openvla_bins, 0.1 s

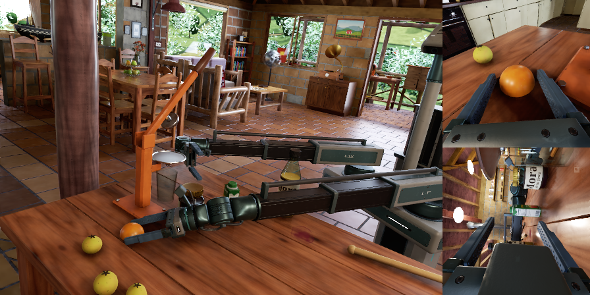R -76 64 1176, 35 30 -89, -6 95 30, 80. L -236 223 894, -97 22 1, -6 -31 95, 75. Camera 521, 10 -95 -31

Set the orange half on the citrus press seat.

128 128 128 128 128 128 255 128 128 128 128 128 128 240
